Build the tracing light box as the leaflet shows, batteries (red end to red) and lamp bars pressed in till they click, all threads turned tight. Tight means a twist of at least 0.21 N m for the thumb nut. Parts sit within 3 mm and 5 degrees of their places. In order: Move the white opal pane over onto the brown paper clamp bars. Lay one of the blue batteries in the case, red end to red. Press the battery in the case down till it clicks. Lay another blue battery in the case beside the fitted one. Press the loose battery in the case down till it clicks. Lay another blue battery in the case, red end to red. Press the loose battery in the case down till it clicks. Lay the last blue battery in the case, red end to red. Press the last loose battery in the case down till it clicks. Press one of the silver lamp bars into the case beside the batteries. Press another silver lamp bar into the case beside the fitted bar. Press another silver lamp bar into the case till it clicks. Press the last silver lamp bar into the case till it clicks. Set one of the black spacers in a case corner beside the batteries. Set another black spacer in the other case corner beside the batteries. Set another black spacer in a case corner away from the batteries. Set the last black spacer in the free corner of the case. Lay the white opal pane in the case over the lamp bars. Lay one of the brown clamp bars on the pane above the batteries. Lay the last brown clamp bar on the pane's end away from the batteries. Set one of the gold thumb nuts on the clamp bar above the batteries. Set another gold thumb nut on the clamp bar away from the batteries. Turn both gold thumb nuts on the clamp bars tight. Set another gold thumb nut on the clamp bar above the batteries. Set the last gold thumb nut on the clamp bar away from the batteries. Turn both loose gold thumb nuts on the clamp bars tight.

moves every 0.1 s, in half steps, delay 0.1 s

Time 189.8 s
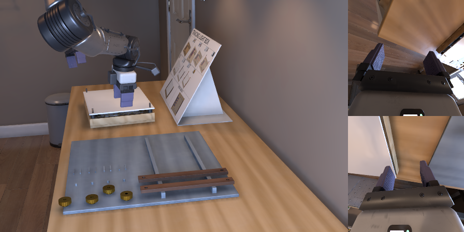C518 R458604611490599514538517409061e435530532 L392603757520594472555466424094e380489811

R537500389495508497500
R537502389495508497496
R534502389495508497500
R535500390495508497497
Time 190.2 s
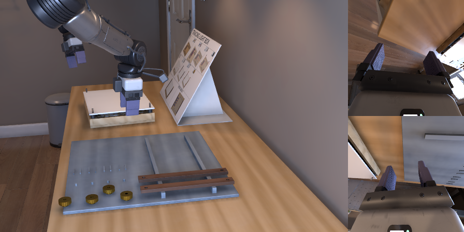C518 R466604584492599510532512406054e433512520 L392603757520594472555466424094e380489811

R537500389493506498500
R537502389495506497496
R535502390495508497500
R534500389495508497497
